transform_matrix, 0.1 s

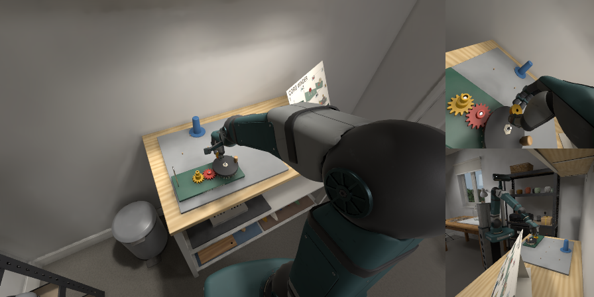R 508 123 109, 1 1 -100, 97 23 1, 19, tips 15 30 124, 23 62 125, 6 64 125. Base. Camera 20 163 630, 70 -8 -71, -11 -99 0
matrix: -0.227 0.974 0.008 0.508 0.974 0.227 0.006 0.123 0.004 0.009 -1.000 0.109; gripper: 0.019; thumb: 0.015 0.030 0.124; index: 0.023 0.062 0.125; middle: 0.006 0.064 0.125
base: 0.000 0.000 0.000

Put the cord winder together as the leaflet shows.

matrix: -0.202 0.979 -0.002 0.495 0.979 0.202 -0.001 0.103 -0.001 -0.002 -1.000 0.107; gripper: 0.004; thumb: 0.016 0.045 0.120; index: 0.023 0.055 0.124; middle: 0.006 0.057 0.122
